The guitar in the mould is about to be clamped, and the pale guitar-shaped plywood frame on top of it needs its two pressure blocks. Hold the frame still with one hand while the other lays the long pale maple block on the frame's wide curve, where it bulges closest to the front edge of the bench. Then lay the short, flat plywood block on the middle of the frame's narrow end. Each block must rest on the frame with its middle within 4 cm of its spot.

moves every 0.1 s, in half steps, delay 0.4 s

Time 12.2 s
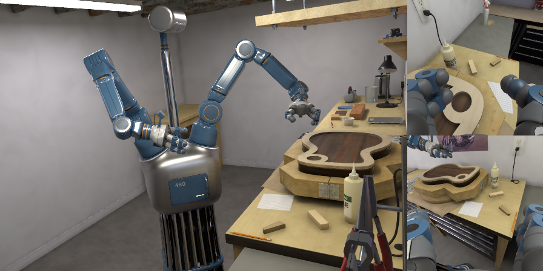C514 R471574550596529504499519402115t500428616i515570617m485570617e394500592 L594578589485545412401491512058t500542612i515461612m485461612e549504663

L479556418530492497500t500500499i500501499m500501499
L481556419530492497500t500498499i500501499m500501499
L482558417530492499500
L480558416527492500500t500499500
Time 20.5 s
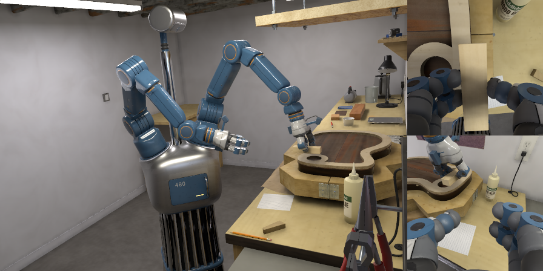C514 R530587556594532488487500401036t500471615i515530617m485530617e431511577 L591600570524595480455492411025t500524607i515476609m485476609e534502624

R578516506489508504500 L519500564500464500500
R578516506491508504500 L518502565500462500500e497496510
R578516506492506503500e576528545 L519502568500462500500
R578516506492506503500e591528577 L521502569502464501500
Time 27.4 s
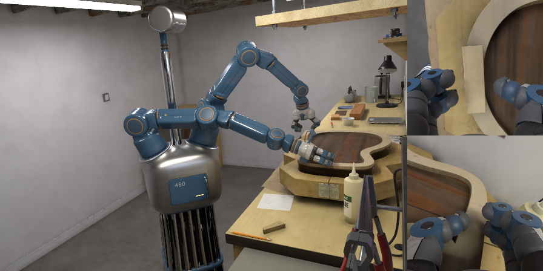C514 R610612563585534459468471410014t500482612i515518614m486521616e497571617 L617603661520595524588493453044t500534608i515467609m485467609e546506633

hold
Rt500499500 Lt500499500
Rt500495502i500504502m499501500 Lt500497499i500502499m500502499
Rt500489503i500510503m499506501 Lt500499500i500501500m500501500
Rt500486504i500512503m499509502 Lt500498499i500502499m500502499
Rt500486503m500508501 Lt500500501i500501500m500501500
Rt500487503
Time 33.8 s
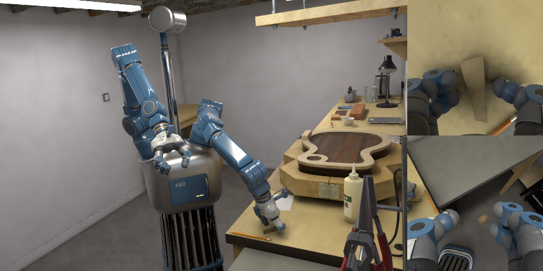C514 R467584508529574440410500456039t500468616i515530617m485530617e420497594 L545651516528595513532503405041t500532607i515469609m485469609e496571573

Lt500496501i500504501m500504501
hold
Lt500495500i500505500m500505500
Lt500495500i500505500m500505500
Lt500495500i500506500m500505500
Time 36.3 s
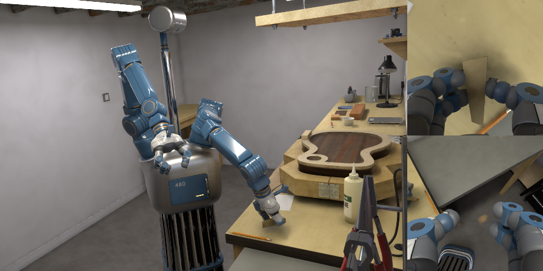C514 R467584508529574440410500456039t500468616i515530617m485530617e420497594 L545645516528595513532503405018t500522607i516480609m485483609e495568573

hold
L512484508499504502500
L523470516501508503500
L538462526501512503500
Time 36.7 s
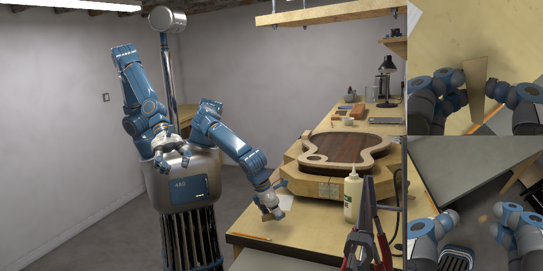C514 R467584508529574440410500456039t500468616i515530617m485530617e420497594 L545641516528595513532503405018t500522607i516480609m485483609e494564573

L553460536499516502500
L565456544499520502500
L572452548499524502500
L576450550499528502500
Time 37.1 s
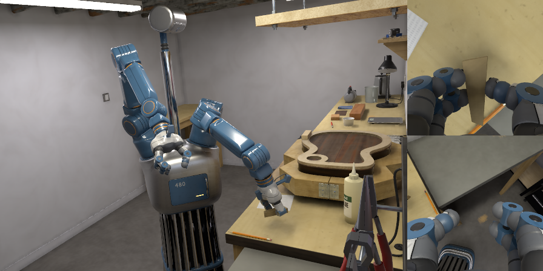C514 R466584508529574440410500456039t500468616i515530617m485530617e420497594 L549637518528595512528504404018t500522607i516480609m485483609e494561574

L577448548499530502500e537442519
L575446547502532501500i499504498m500503498
L573444546501532498500
L572446548500532500500
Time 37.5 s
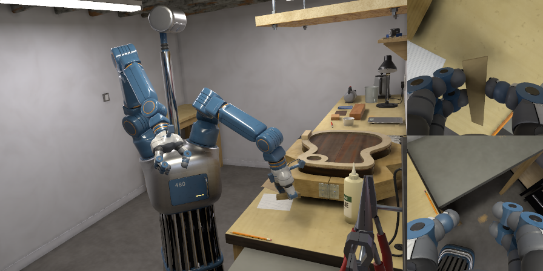C514 R466584508529574440410500456039t500468616i515530617m485530617e420497594 L564627528528596506512503401018t500522607i516480609m485483609e498548576

L576450550500532500500
L578458553501530498500
L578466553499528497500t500495498i499505498m500504498
L578478555499526497500t500495497
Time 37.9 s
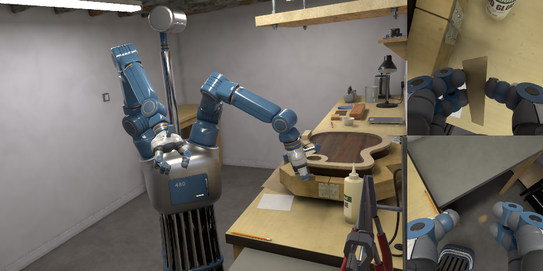C514 R467584508529574440410500456039t500468616i515530617m485530617e420497594 L580615538528596499487503401018t500522607i515480609m485483609e507535581

L573488555499522497500
L563500548499518497500
L552510540499514497500t500496498
L536520527499510497500i500504498
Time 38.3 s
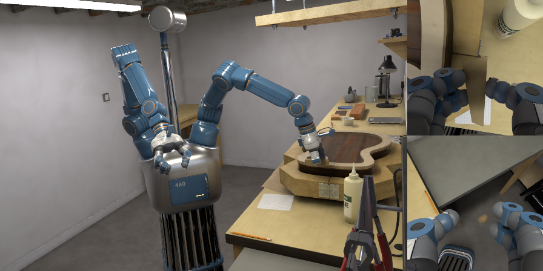C514 R467584508529574440410500456039t500468616i515530617m485530617e420497594 L597606550528596493465503406018t500522607i515480609m485483609e520524590

L519526516
L506526505m500503498
L499520502
L499512502
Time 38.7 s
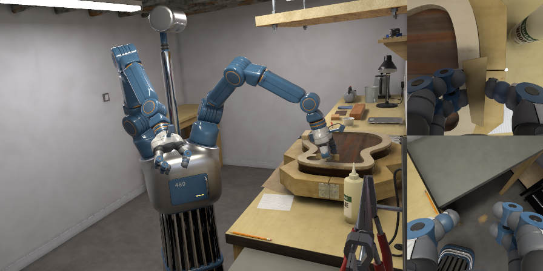C514 R467584508529574440410500456039t500468616i515530617m485530617e420497594 L611608560529595489454504411018t500522607i515480610m485483609e531522597

hold
hold
hold
Lt500497499m500502499
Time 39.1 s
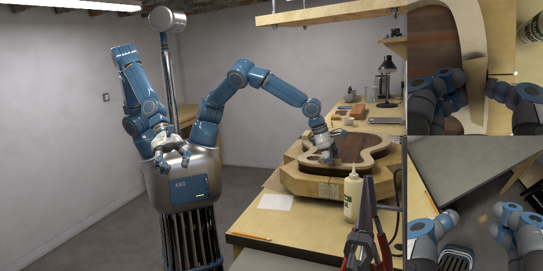C514 R467584508529574440410500456039t500468616i515530617m485530617e420497594 L612613561529595488453504412018t500522607i515480610m485483609e535524597

Lt500499500i500501500m500501500
Lt500501500i500499500m500499500
Lt500501500i500498500
Lt500502499i500498500m500498500
Lt500502499i500497500m500497500
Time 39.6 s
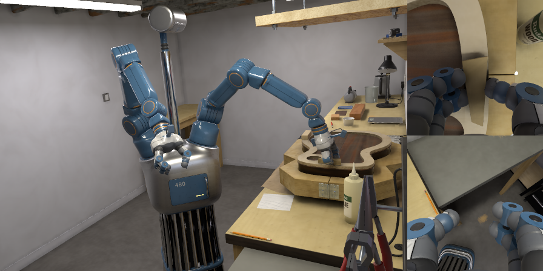C514 R466584508529574440410500456039t500468616i515530617m485530617e420497594 L612613561529595488453504412018t500522607i515480610m485483609e535524597

L500500500t500506500i500494500m500491501
Lt500509501i500491500m499485501
Lt500507501m499484501
Lt500504500m499486500
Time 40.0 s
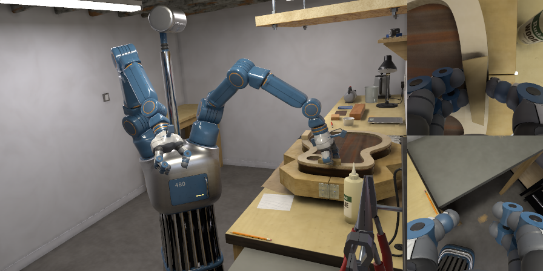C514 R466584508529574440410500456039t500468616i515530617m485530617e420497594 L612613561529595488453504412021t500524608i516478610m485482609e535524597

Lm500495500
Lm500501500
L499496502m500504500
L499480502
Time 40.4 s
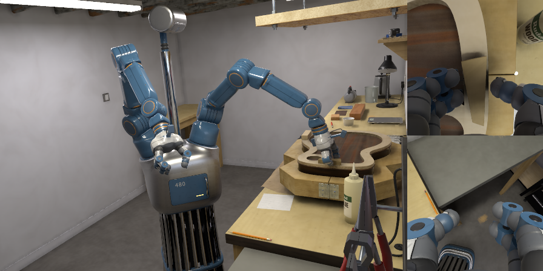C514 R466584508529574440410500456039t500468616i515530617m485530617e420497594 L612613561529595488453504412037t500531608i516472610m485472609e535524597

L496462503
L488446510
L479436519
L464434531
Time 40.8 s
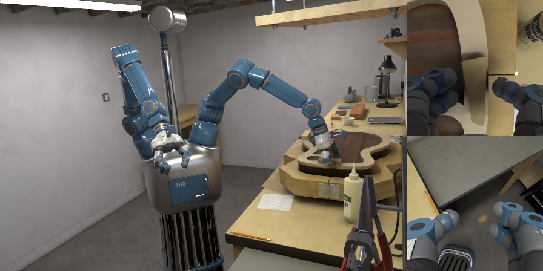C514 R467584508529574440410500456039t500468616i515530617m485530617e420497594 L612613561529595488453504412041t500532608i516469610m485467609e535524597

L453438539
L449450544
L451464544500500500500e455452540
L455476540e460462534
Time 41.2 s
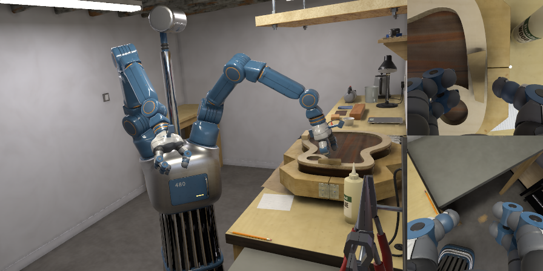C514 R467584508529574440410500456039t500468616i515530617m485530617e420497594 L610602563529595488453503412040t500532608i516469610m485469609e531517600

L460484534e469470531
L468488528e476478526
L476492521e481486520
L487496512e491494509
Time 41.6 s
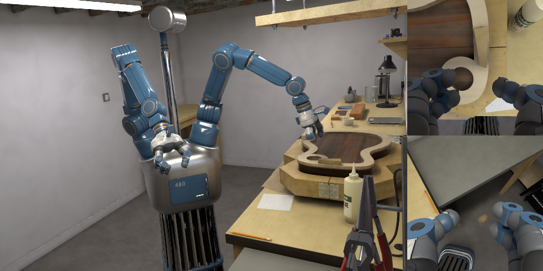C514 R466584508529574440410500456039t500468616i515530617m485530617e420497594 L599591572529595488453503412040t500532608i516469610m485469609e521505610

Le497498501
hold
hold
L499500502
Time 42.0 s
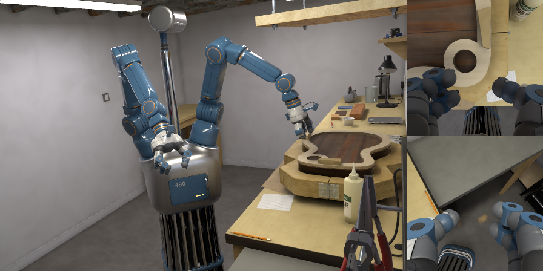C514 R466584508529574440410500456039t500468616i515530617m485530617e420497594 L591588579529595488453503412040t500532608i516469610m485470609e515499616

hold
hold
hold
hold
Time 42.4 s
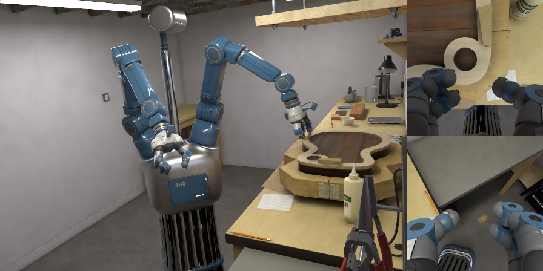C514 R467584508529574440410500456039t500468616i515530617m485530617e420497594 L591588579529595488453503412040t500532608i516469610m485470609e515499616

hold
hold
hold
hold
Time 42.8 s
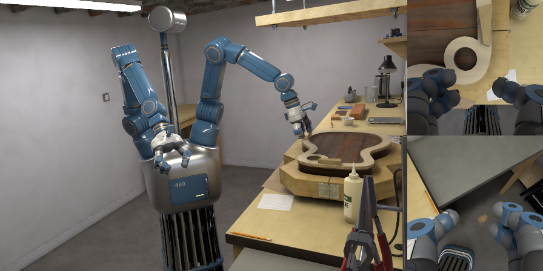C514 R466584508529574440410500456039t500468616i515530617m485530617e420497594 L591588579529595488453503412040t500532608i516469610m485470609e515499616

hold
hold
hold
hold
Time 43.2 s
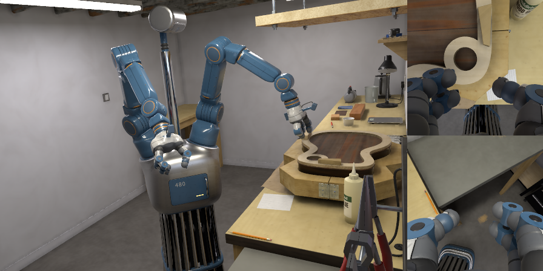C514 R466584508529574440410500456039t500468616i515530617m485530617e420497594 L591588579529595488453503412040t500532608i516469610m485470609e515499616

hold
hold
hold
hold
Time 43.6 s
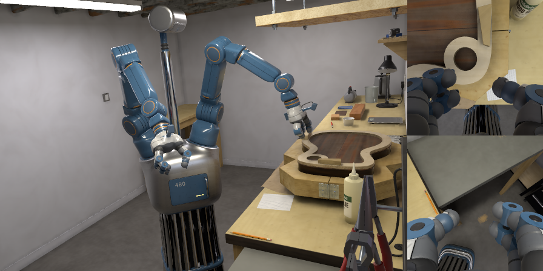C514 R466584508529574440410500456039t500468616i515530617m485530617e420497594 L591588579529595488453503412040t500532608i516469610m485470609e515499616

done
